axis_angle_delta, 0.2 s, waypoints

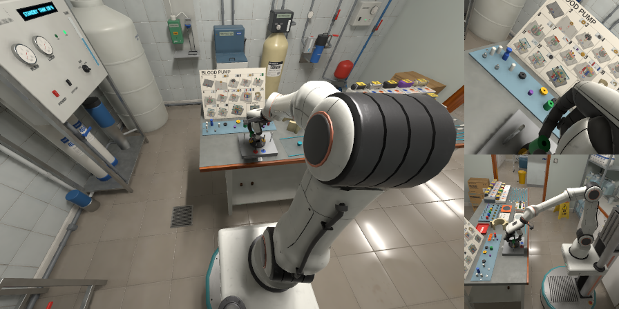R 615 -31 96, 1 -2 -100, 99 16 1, 6, tips 24 47 154, 27 84 156, 9 64 89, -15 61 79, -31 59 72. Base. Camera 18 148 671, 63 -7 -77, -11 -99 0

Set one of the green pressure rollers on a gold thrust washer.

position: 0.0 0.0 -0.6; rotation: 0.05 -1.00 0.03 0.2; gripper: 0.0; thumb: 0.3 1.4 -0.5; index: 0.2 -1.4 -0.7; middle: 0.0 0.0 0.0; ring: 0.0 0.1 0.0; little: 0.1 -0.1 0.1
base: 0.0 0.0 0.0
